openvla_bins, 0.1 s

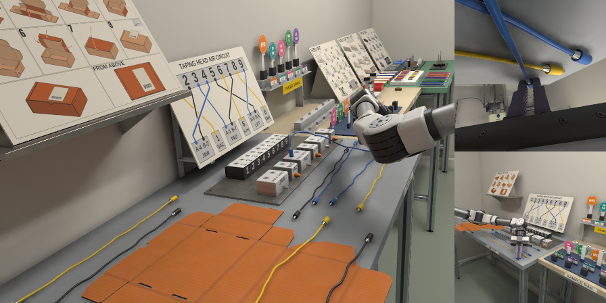R 573 -20 1352, 76 56 34, -21 -29 94, 11. Base. Camera 458, -9 -95 -30

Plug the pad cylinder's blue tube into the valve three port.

128 128 128 128 128 128 0 128 128 128
